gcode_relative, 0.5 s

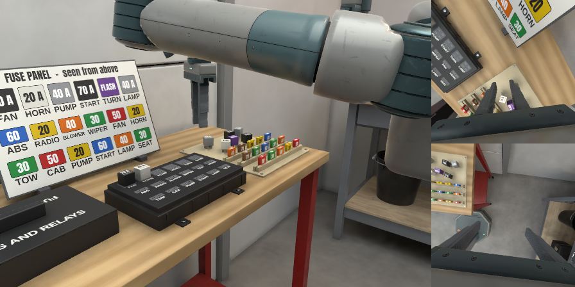R 412 -441 1155, 0 0 -100, 0 -100 0, 128. L 633 61 966, -1 0 -100, 91 -42 -1, 36. Base. Camera -34 766 1212, 62 -72 -31, -76 -65 1

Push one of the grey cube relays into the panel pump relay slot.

T2 G91 G1 X12.0 Y-37.8 Z-27.2 A0.1 B0.0 C-4.6 S36.5
